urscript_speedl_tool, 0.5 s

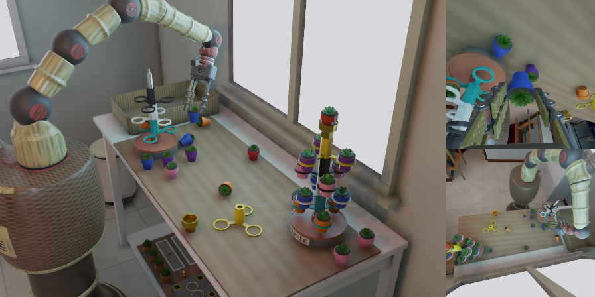R -127 801 1707, -26 84 -48, 88 0 -47, 47. Base. Camera 992, -1 50 87, 100 2 0

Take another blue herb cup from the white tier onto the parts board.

speedl(in_tool([0.109, 0.129, 0.121, 0.04, 0.05, 0.07]), a=5)
rq_move(170)
set_base([0.000, 0.000, 0.000])
